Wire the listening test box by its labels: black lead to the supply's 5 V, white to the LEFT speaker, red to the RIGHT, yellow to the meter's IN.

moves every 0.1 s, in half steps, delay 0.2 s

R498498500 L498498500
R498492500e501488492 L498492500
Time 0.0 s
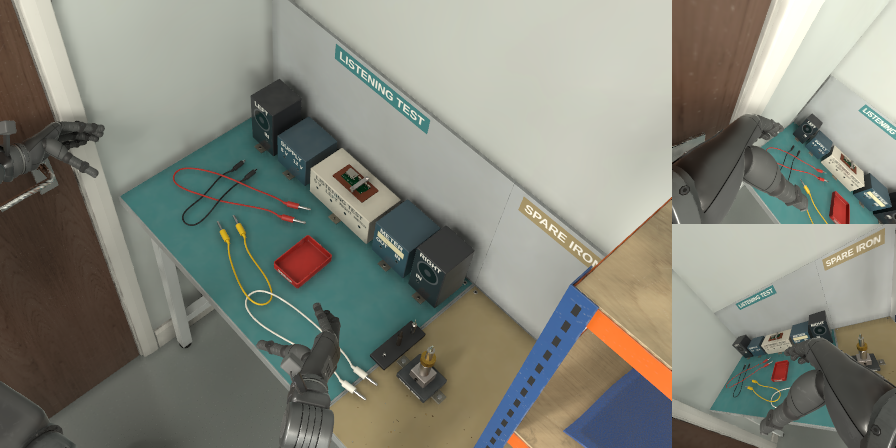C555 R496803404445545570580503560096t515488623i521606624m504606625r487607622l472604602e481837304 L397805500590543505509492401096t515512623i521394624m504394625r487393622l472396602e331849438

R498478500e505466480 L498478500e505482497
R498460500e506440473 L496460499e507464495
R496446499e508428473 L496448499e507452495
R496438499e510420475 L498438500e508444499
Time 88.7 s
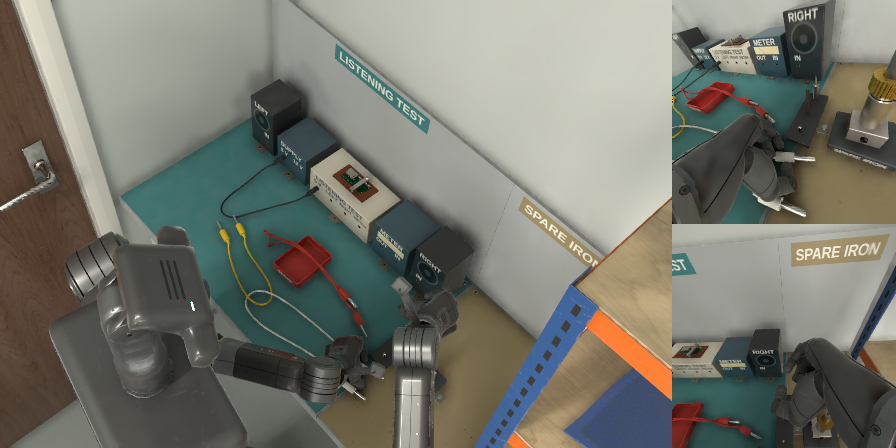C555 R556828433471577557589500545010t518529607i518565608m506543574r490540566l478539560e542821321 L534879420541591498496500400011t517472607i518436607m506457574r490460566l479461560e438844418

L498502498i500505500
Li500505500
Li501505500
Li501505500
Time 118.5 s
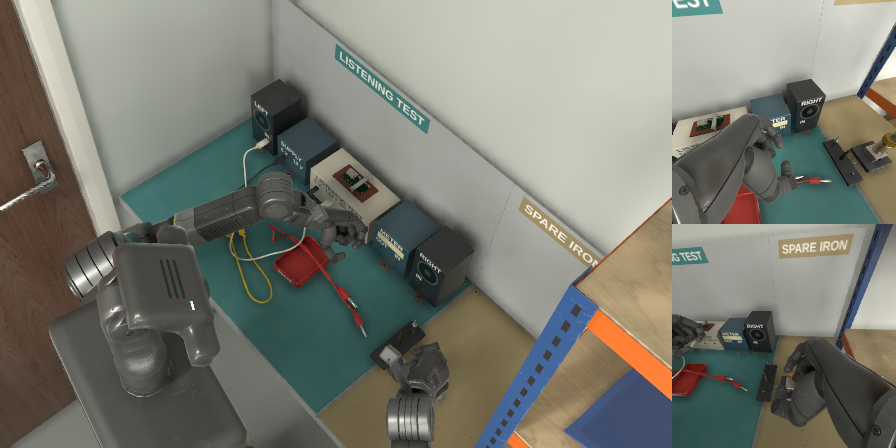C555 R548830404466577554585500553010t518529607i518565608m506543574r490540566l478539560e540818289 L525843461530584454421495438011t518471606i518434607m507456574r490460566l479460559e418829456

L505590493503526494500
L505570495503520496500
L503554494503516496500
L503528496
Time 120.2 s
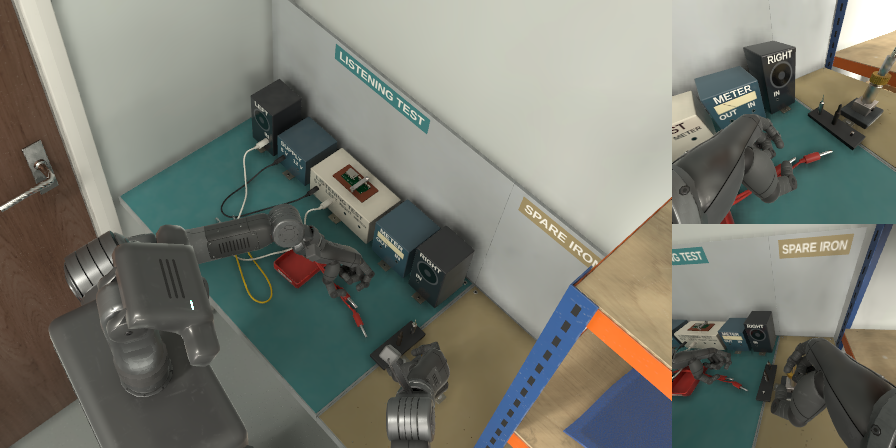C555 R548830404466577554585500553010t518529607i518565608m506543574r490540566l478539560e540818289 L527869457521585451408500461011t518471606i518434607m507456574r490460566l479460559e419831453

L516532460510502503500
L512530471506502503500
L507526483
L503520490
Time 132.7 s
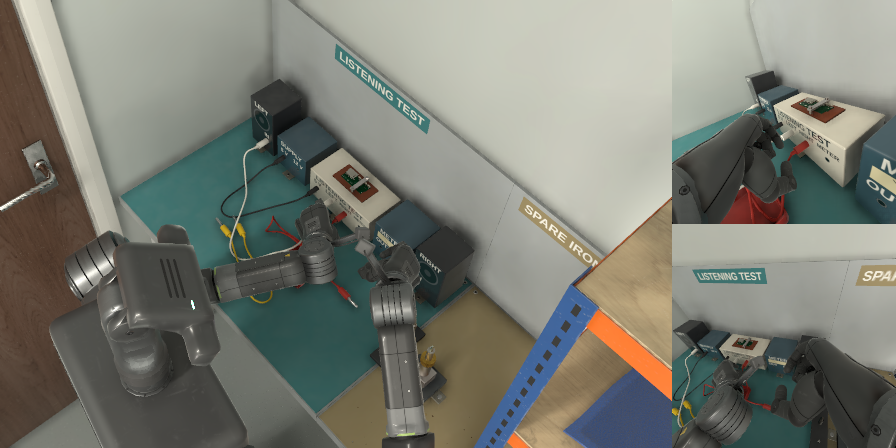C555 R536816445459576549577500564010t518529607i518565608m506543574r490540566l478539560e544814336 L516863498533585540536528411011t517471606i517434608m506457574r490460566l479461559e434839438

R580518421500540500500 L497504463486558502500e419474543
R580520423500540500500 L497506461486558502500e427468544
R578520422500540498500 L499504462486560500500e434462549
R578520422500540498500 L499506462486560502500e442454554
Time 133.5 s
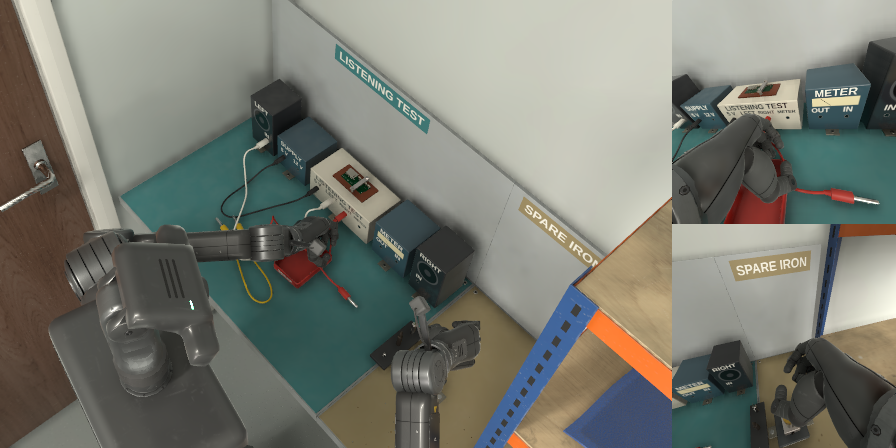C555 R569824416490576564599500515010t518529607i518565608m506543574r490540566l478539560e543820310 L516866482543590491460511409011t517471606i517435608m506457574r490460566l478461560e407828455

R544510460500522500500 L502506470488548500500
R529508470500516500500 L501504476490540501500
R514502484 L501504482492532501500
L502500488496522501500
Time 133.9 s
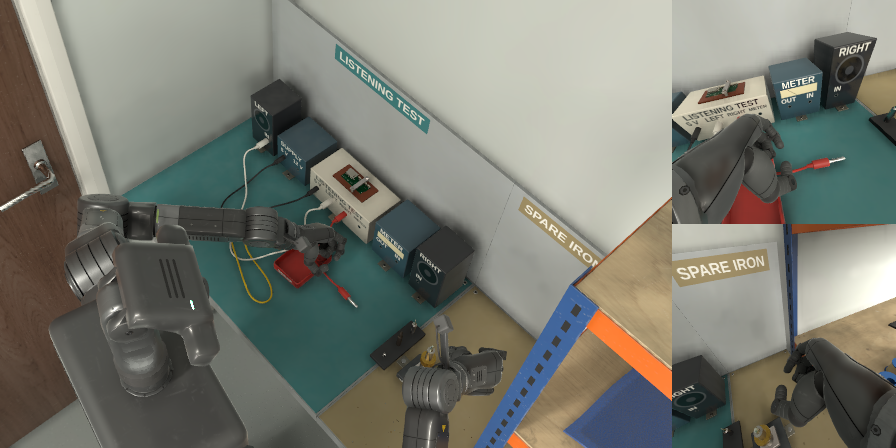C555 R579827406502576565600500497010t518529607i518565608m506543574r490540566l478539560e541821304 L516868474535588469430503428011t517471606i517435608m506457574r490460566l478461560e404816466

hold
hold
hold
hold
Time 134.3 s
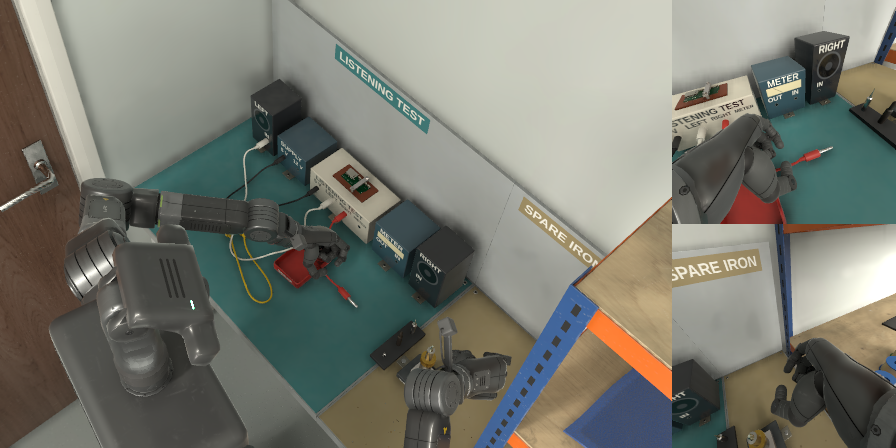C555 R581827405503576564600500495010t518529607i518565608m506543574r490540566l478539560e541821303 L516868472530588463422501438011t517471606i517435608m506457574r490460566l478461560e405811471

hold
hold
R498500500
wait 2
R500500498
hold
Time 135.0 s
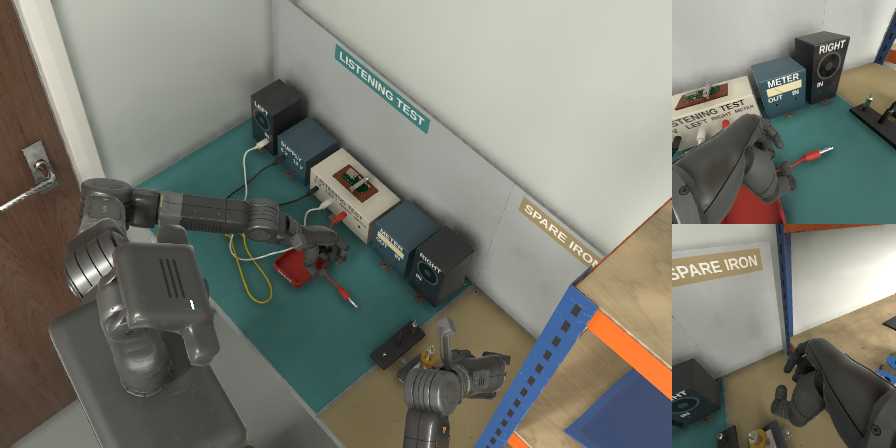C555 R580828405503576564600500495010t518529607i518565608m506543574r490540566l478539560e541822303 L516868472531588463422501438011t517471606i517435608m506457574r490460566l478461560e405811471

hold
L505504491
L512510484504498503500
L520518475505498505500
L522522471507496507500
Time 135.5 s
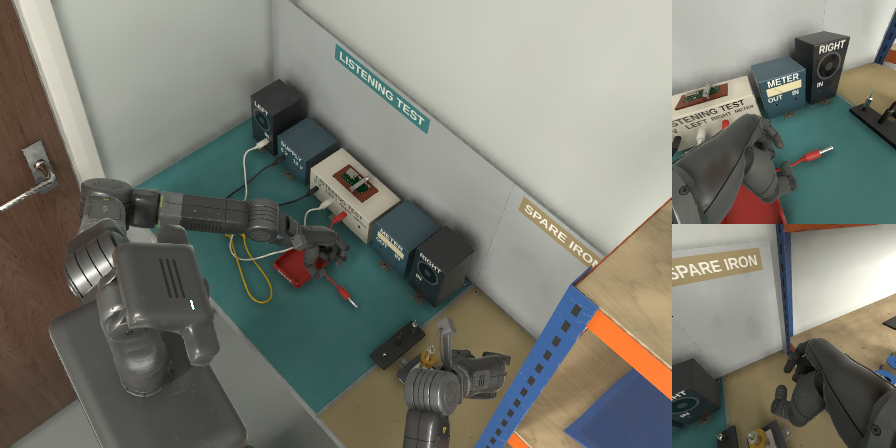C555 R580828405503576564600500495010t518529607i518565608m506543574r490540566l478539560e541822303 L517869472531588463422501438011t517471606i517435608m506457574r490460566l478461560e406813470

L522526471507496507500
L520526473
L515524480504498503500
L510522485502500502500
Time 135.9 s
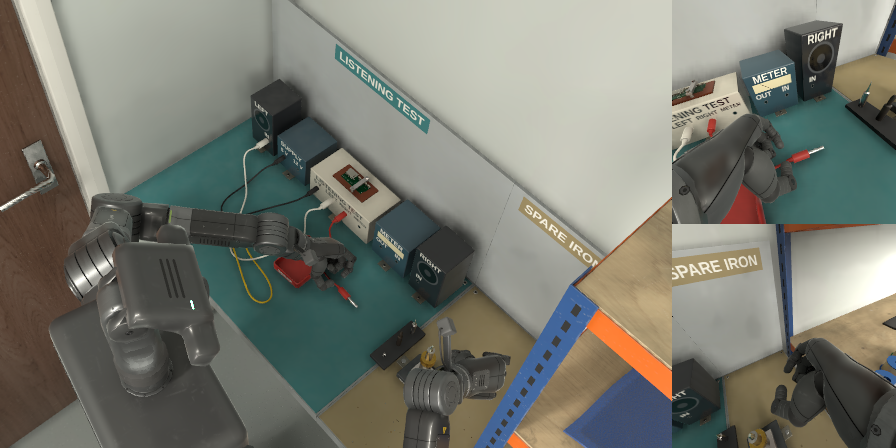C555 R581828405503576564600500495010t518529607i518565608m506543574r490540566l478539560e541822303 L520873467528590467423500436011t517471606i517435608m506457574r490460566l478461560e410818466

L505516493502500502500
L503512494
hold
hold
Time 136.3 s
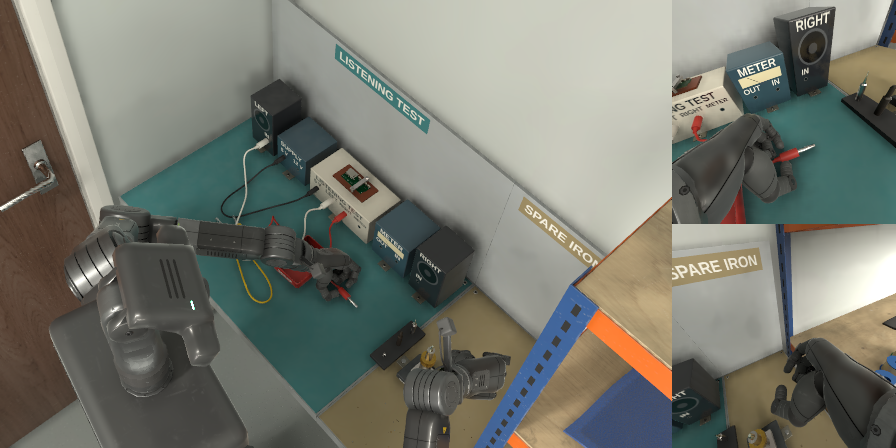C555 R581828405503576565600500495010t518529607i518565608m506543574r490540566l478539560e541822303 L523878464526591468423500436011t517471606i517435608m506457574r490460566l478461560e413822464

hold
hold
hold
L500500500t501500501
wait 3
Lt500498500i500502500
Lt500495500i501505500
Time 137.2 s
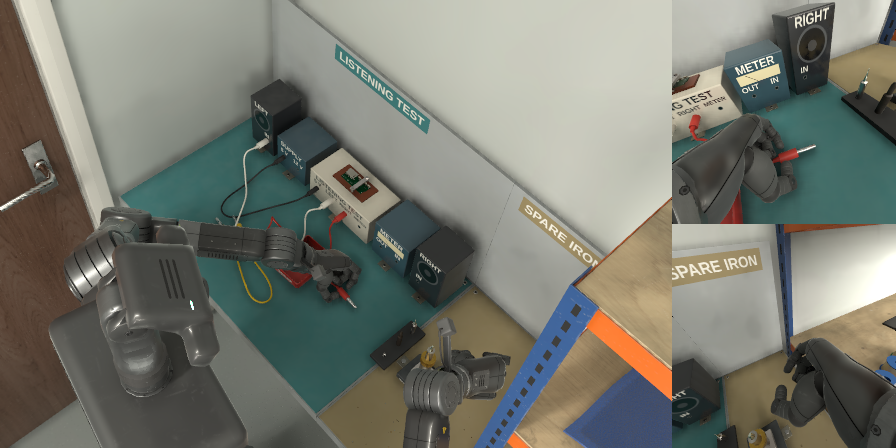C555 R580828405503576565600500495010t518529607i518565608m506543574r490540566l478539560e541822303 L523879464526591468423500436010t518471606i517435608m506457574r490460566l478461560e413822463

hold
L500502498i501505500
Li500505500
Lt499503500i500505500
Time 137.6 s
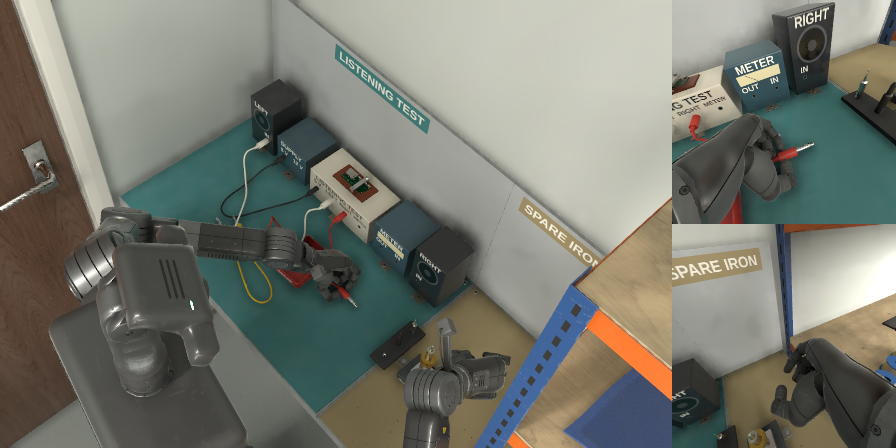C555 R580828405503576565600500495010t518529607i518565608m506543574r490540566l478539560e541822303 L523879464526591468423500436006t518468606i518438608m506457574r490460566l478461560e413822463

L500500500t500499499i501503499
Lt501489494i502511493m500500498r500500498l500500498
Lt502480489i504517488m500500497r500500497l501500497
L498500498t502479488i504519487m500500497
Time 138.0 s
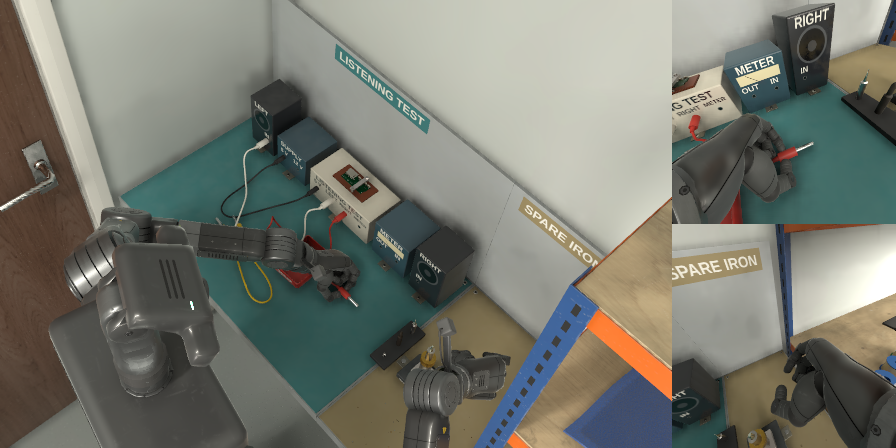C555 R581828405503576565600500495010t518529607i518565608m506543574r490540566l478539560e541822303 L523879464526591468424500436004t518468606i519442608m506457574r490460566l478461560e414822463

Lt501484492i503515492m500500497r500500497l501499497
L500500498t501489495i502511495m500500497r500500497
L500502498t501488495i502512494m500500497l501500498
Lt502486493i503514492m500500497r500500497l500500498
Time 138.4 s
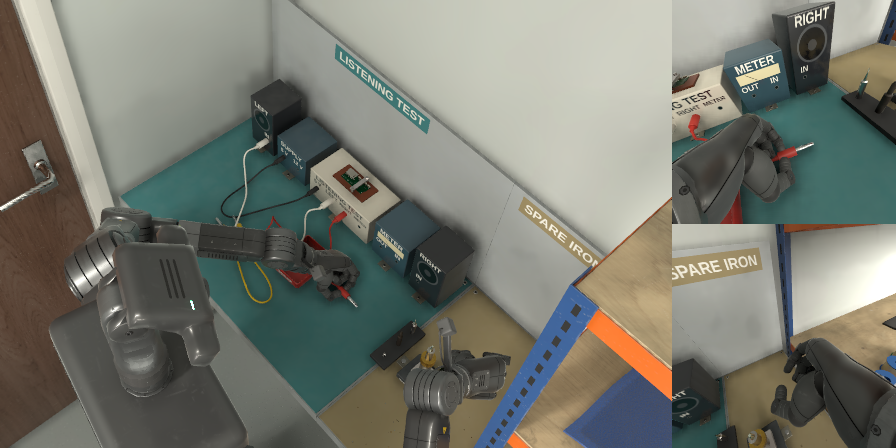C555 R581828405503576565600500495010t518529607i518565608m506543574r490540566l478539560e541822303 L523879464526591469424500436001t518466605i519443607m506457571r490460563l479461557e413822463

Lt502483491i503516490m500500497l500500498
Lt502481489i502518488m500500497r500499497l500500498
Lt503479488i504520487m500500497r500499497l500499498
L498502500t503478487i505521486
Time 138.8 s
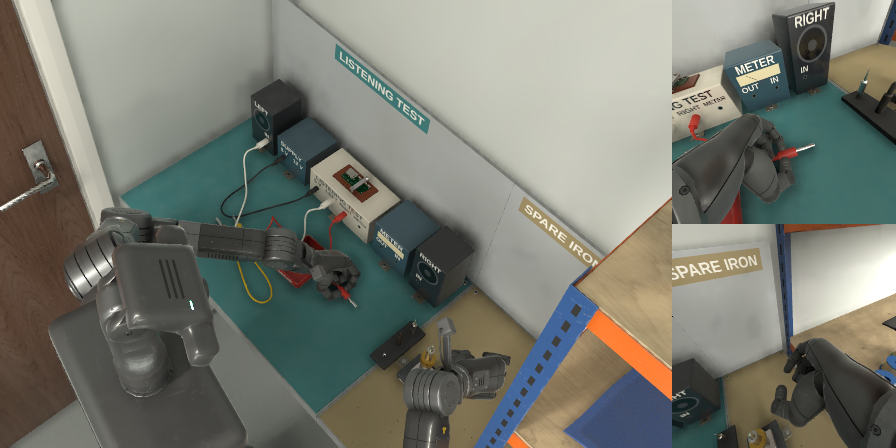C555 R580828405503576565600500495010t518529607i518565608m506543574r490540566l478539560e541822303 L523879464527591469424500436001t518465605i519443607m507457566r490460559l479460553e414822463

Lm500499498r500499498
Ll500499499
L500490498500496500500
L500474498498490502500m500499499r500498499
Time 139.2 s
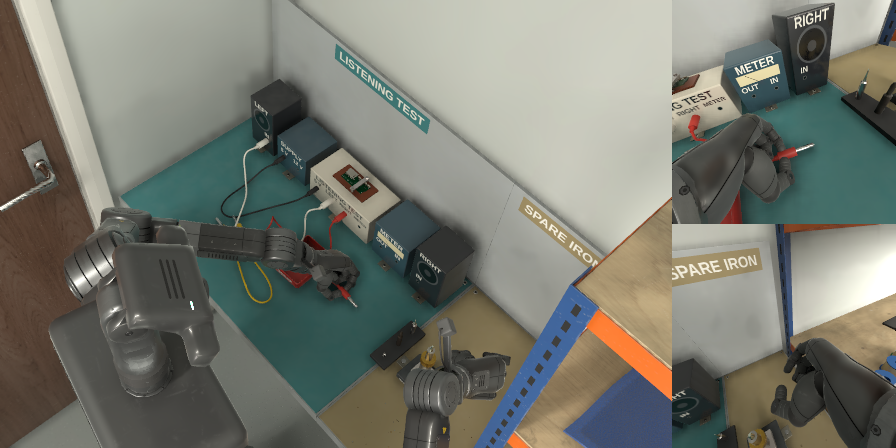C555 R580828405503576565600500495010t518529607i518565608m506543574r490540566l478539560e541822303 L523879464527591469423500436001t517465606i519443607m507456564r490459557l478459552e413822463

L507456497494480501500t503479487i505520486
L511446495490470501500t502483491i503516490m500499499l500499499
L515448492488460502500t502488494i503512493m500499498r499499498
L518452490486454502500t501490495i502510494m500500499r499499499
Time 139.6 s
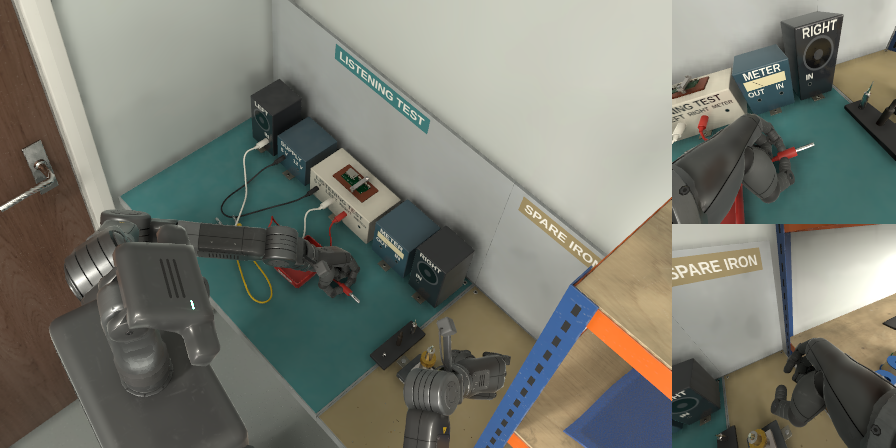C555 R581828405503576564600500495010t518529607i518565608m506543574r490540566l478539560e541822303 L524873464529591469430498429001t517465606i518443608m506455562r490457556l478458551e413823462

L521458491486452502500t502488494i503511493
L525464492486452502500m500500501r500500501
L530470490486452502500t501489495i500511494m500500501
L532476486484452502500t503487492i495511493l501501501e562524462
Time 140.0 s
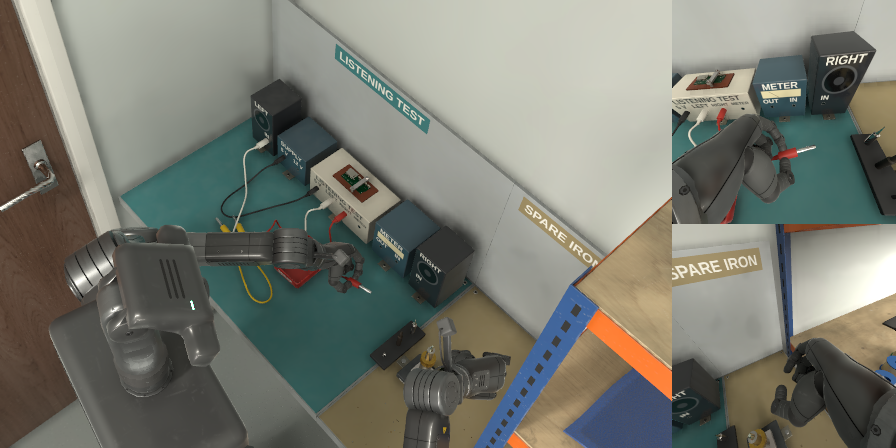C555 R581828405503576565600500495010t518529607i518565608m506543574r490540566l478539560e541822303 L529864463538588470458488410001t516466606i526445608m506455561r490456555l478457550e421830455

L534482487484452500500t504489494i495509494e566522461
L538490485484452498500i500510494e569520457
L541498484484450498500e572518452
L541502484484450500500
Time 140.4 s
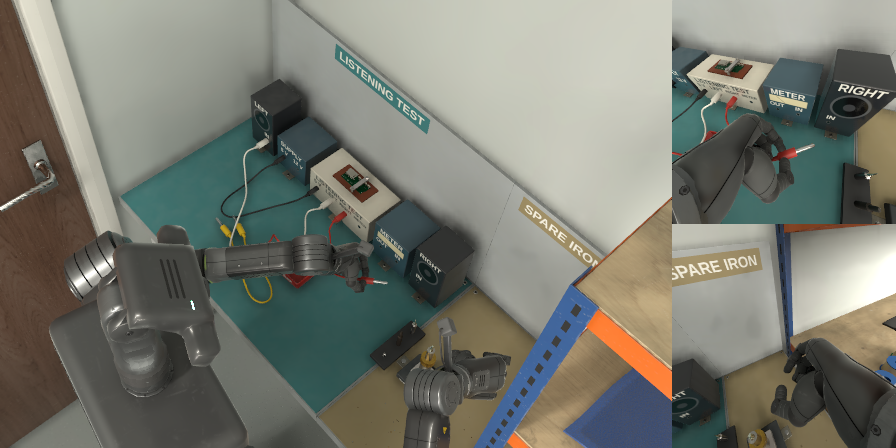C555 R581828405503576564600500495010t518529607i518565608m506543574r490540566l478539560e541822303 L535860461546585474485478403002t517466606i518443608m506455562r490456556l478458551e430834449

L538508485484452502500
L536514485483452504500e568496465
L532520486483452504500e565484485
L530524488485450506500e561478497
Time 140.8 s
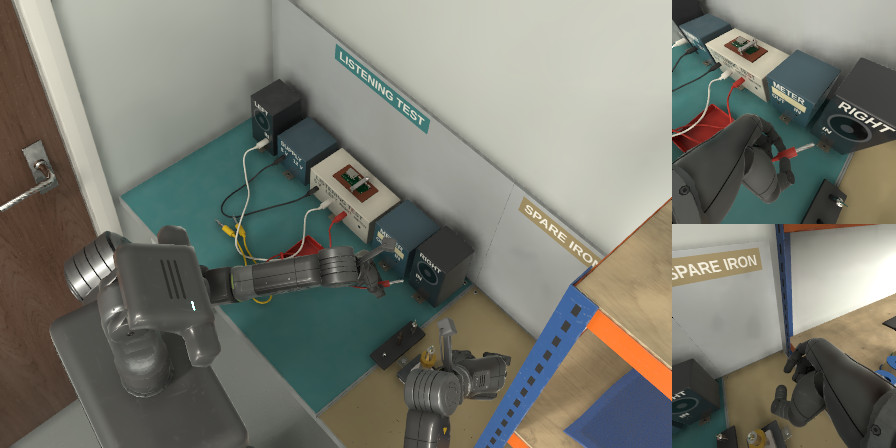C555 R581828405503576565600500495010t518529607i518565608m506543574r490540566l478539560e541822303 L543862458554582481517467407002t517466606i518443608m506455562r490456556l478458551e444836440

L526526490485452506500e560480488
L521524491487458506500
L515520492489468507500t501489495i502511494
L511516493491474507500
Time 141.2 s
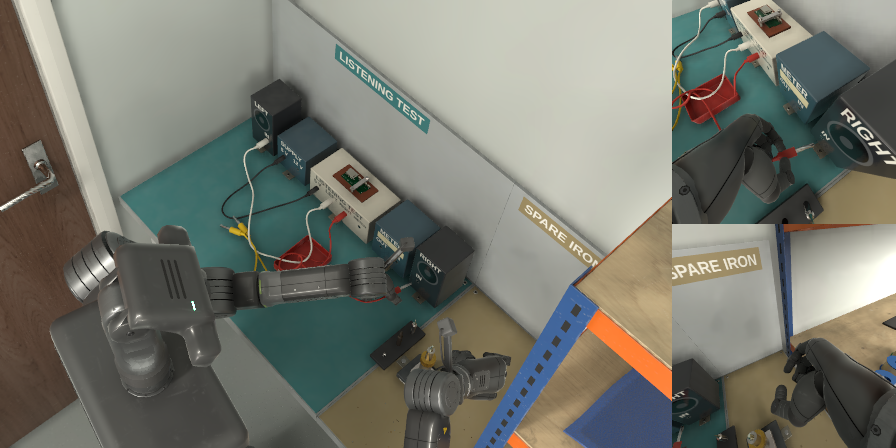C555 R581828405503576564600500495010t518529607i518565608m506543574r490540566l478539560e541822303 L549867456555583490547460421002t517466606i518443608m506455562r490456556l478458551e456833437

L507510497495482503500
L502506498498490502500
hold
hold
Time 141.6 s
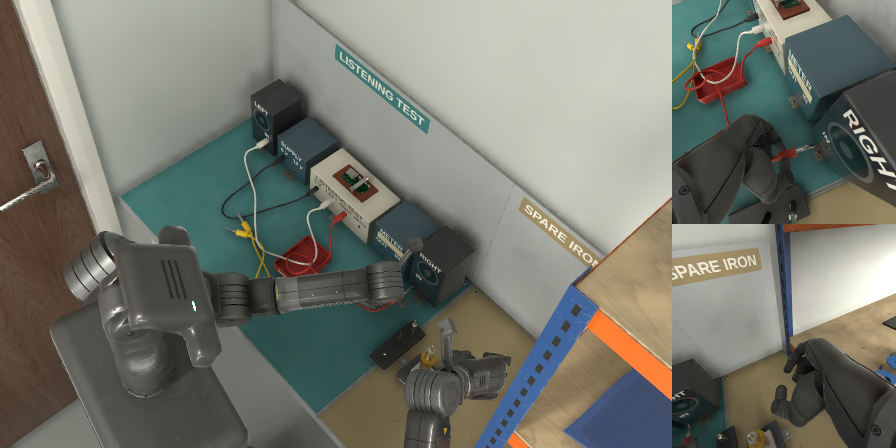C555 R581828405503576565600500495010t518529607i518565608m506543574r490540566l478539560e541822303 L551870455553584495560458432002t517466606i518443608m506455562r490456556l478458551e464831432

hold
hold
hold
L498496502
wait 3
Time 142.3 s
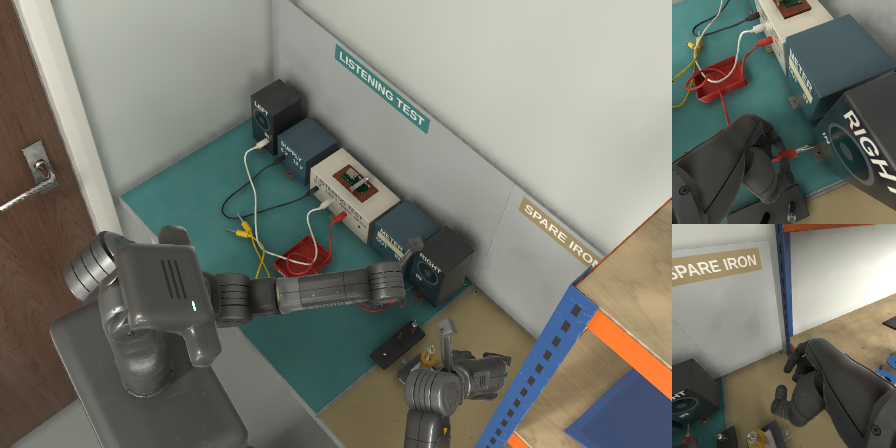C555 R581828405503576565600500495010t518529607i518565608m506543574r490540566l478539560e541822303 L552870456553585495561458432002t517466606i518443608m506455562r490456556l478458551e464831432

L500498502500498500500
L503496505500496500500
L507496505498492500500
L507496507498492502500
L507496507
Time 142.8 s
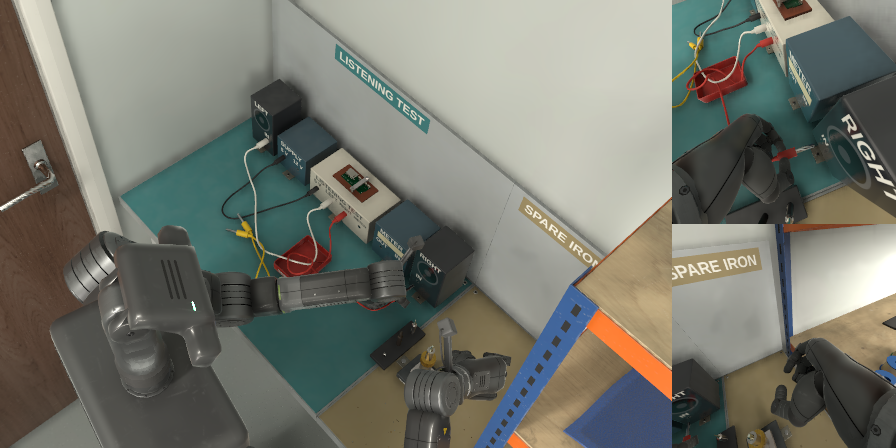C555 R581828405503576565600500495010t518529607i518565608m506543574r490540566l478539560e541822303 L552870456553585496562458434002t517466606i518443608m506455562r490456556l478458551e465830432

L507496509
L509498507
L507498507
L509496507
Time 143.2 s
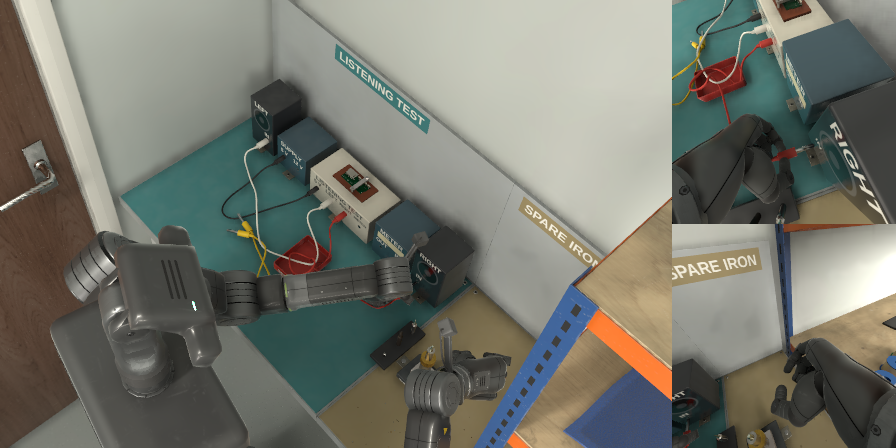C555 R581828405503576565600500495010t518529607i518565608m506543574r490540566l478539560e541822303 L554870458553585497564458436002t517466606i518443608m506455562r490456556l478458551e468829432

L507498509
L505498507
hold
hold
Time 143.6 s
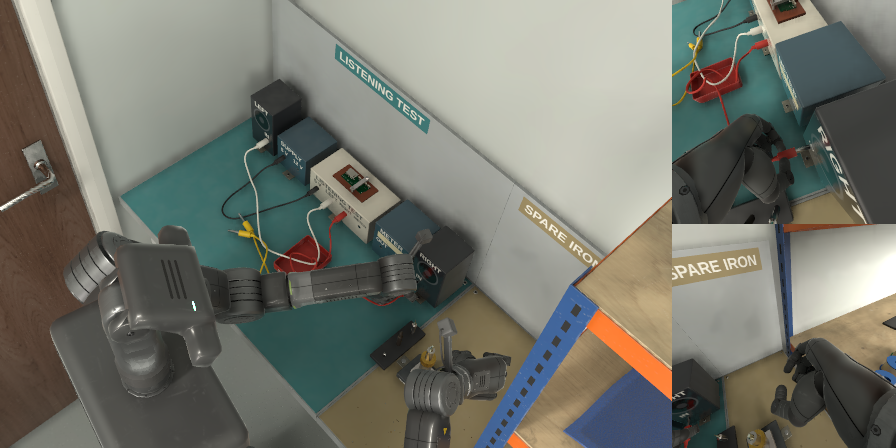C555 R581828405503576565600500495010t518529607i518565608m506543574r490540566l478539560e541822303 L556870459553585497564458436002t517466606i518443608m506455562r490456556l478458551e470827433

L510496512
L521494521
L527492526t503488494i503512493
L523492523t503486493i503514492
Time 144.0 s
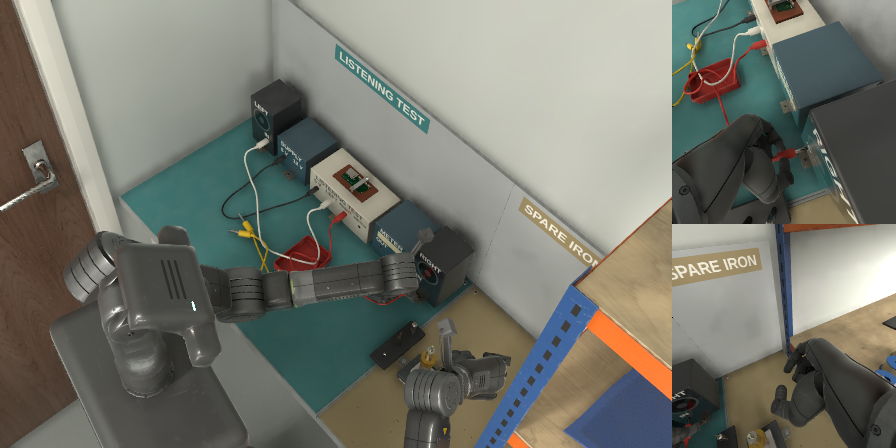C555 R580828405503576565600500495010t518529607i518565608m506543574r490540566l478539560e541822303 L557870461552585497564458436002t516465606i518443608m506455562r490456556l478458551e472825433

R500498502 L521490521t504484491i503516490
L521490521t506482490i504518488
L519492521t507480489i505520486
Lt508479487i505522484
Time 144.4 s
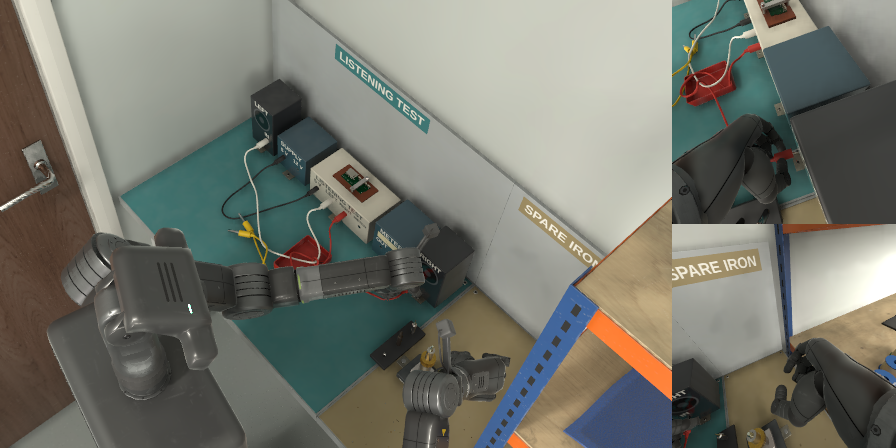C555 R580827405503576565600500495010t518529607i518565608m506543574r490540566l478539560e541822303 L559869462552585496565458436001t512465605i519443608m506455562r490456556l478458551e474823433

hold
hold
L507492509
L505494507
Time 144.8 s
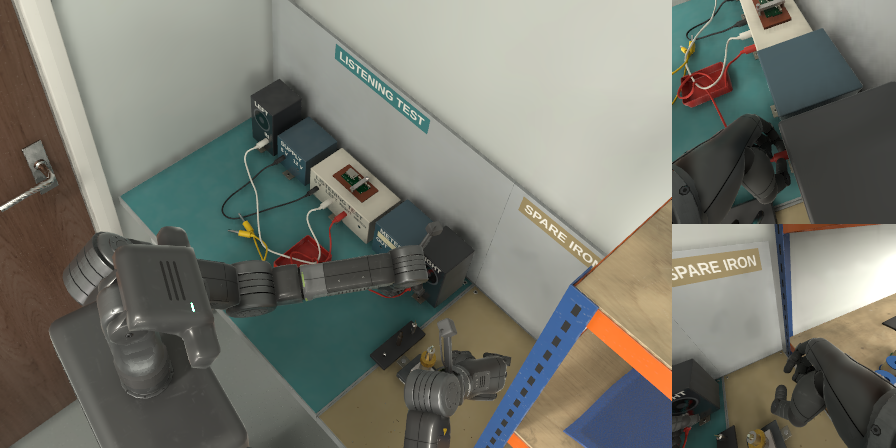C555 R581828405503576565600500495010t518529607i518565608m506543574r490540566l478539560e541822303 L561869464552585497564458436001t512464605i518443608m506455562r490456556l478458551e475822434

L502496502
L498496498
L495498495
L493500493
Lt506480488i505521486
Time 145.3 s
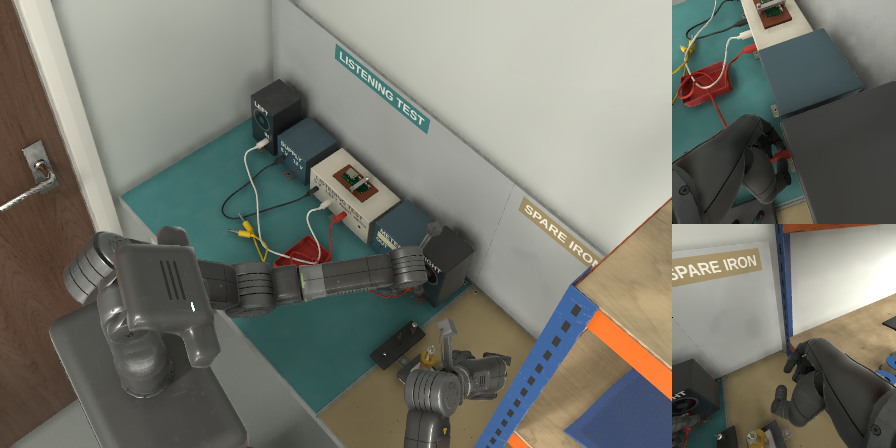C555 R581828405503576565600500495010t518529607i518565608m506543574r490540566l478539560e541822303 L561869463553585497564458436001t514464605i518443608m506455562r490456556l478458551e475823434

Lt505483491i504518489
Lt505481489i504519487
Lt505478487i505521485
Lt505478486i505522484
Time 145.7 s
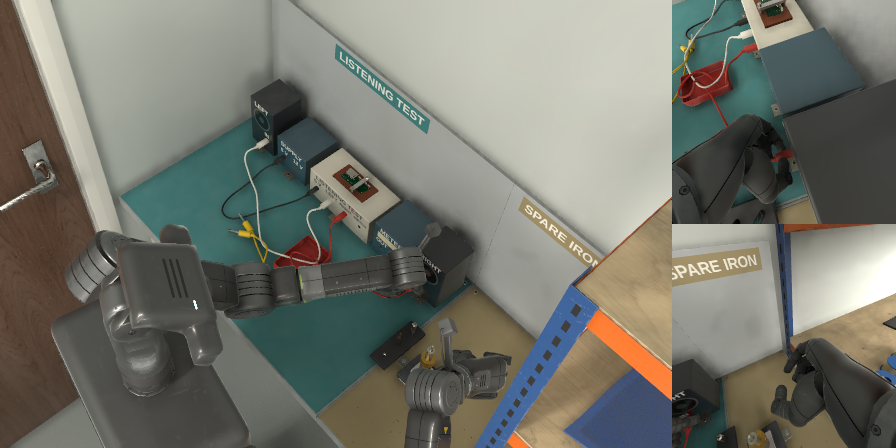C555 R581828405503576565600500495010t518529607i518565608m506543574r490540566l478539560e541822303 L560869463553585497564458436001t515465606i518443609m506455562r490456556l478458551e474823433

L496498497t504484491i503516489m500501503r500501501l500501501
L496498499t503496498i501503496m500501506r500502506l501501503
Lt503505502i499493499m500502509l501503506
Lt503507502i499492499m500500506r500501504l501502507
Lt502508503i498492500m500500506r500500502
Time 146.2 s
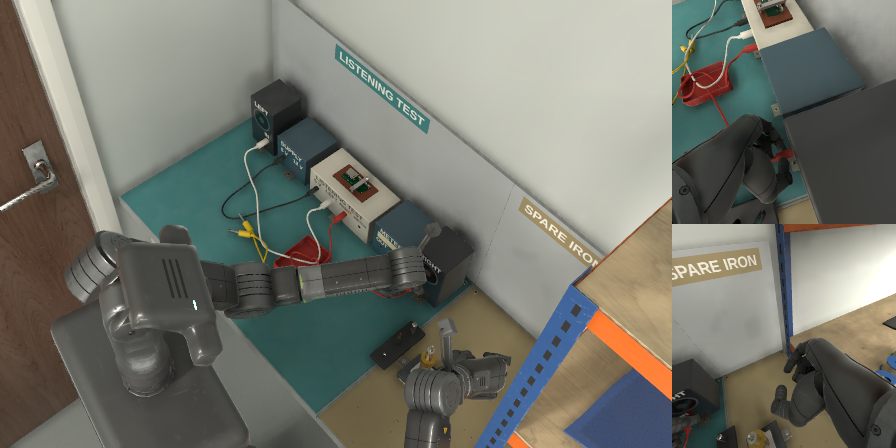C555 R581828405503576565600500495010t518529607i518565608m506543574r490540566l478539560e541822303 L560869463553585497564458436001t515465606i519442608m506456566r490458559l478459553e474823433

Lt500504499i499496500r500500502
Lt500500499i500499500r500500502
Li500501500r500500502l500500501
R494498501t499498500i499503500 L496494499
